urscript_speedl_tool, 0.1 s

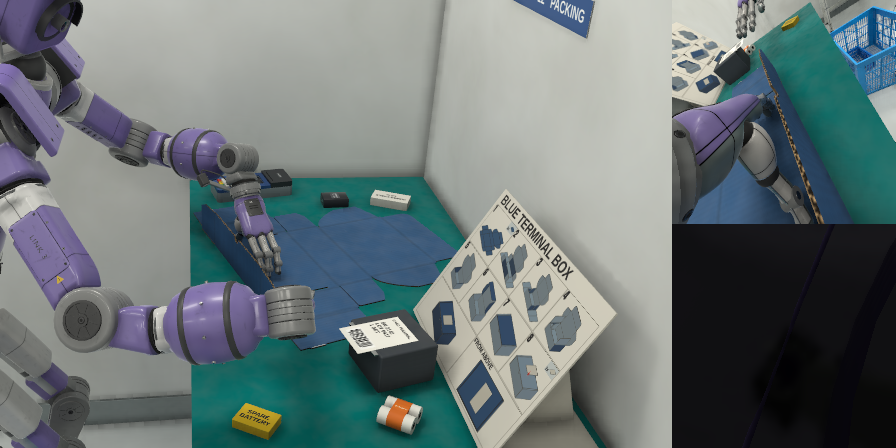R -36 765 1071, 1 97 26, 4 -26 97, 28, tips 55 104 74, 26 141 101, 4 153 102, -18 145 98. L -134 819 1437, 0 100 0, -48 0 88, 96, tips 17 36 106, 21 -130 107, 8 -125 111, -13 -131 104. Base. Camera 1646, 3 45 89, 100 -6 0

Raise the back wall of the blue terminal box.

speedl(in_tool([0.000, 0.000, 0.000, 0.00, 0.00, 0.00]), a=5) # right
rq_move(180) # right
set_thumb([0.000, 0.000, 0.000]) # right
set_index([0.000, 0.000, 0.000]) # right
set_middle([0.000, 0.000, 0.000]) # right
set_ring([0.000, 0.000, 0.000]) # right
speedl(in_tool([0.043, 0.006, 0.007, 0.00, 0.00, 0.00]), a=5) # left
rq_move(0) # left
set_thumb([0.000, 0.000, 0.000]) # left
set_index([0.000, 0.000, 0.000]) # left
set_middle([0.000, 0.000, 0.000]) # left
set_ring([0.000, 0.000, 0.000]) # left
set_base([0.000, 0.000, 0.00])
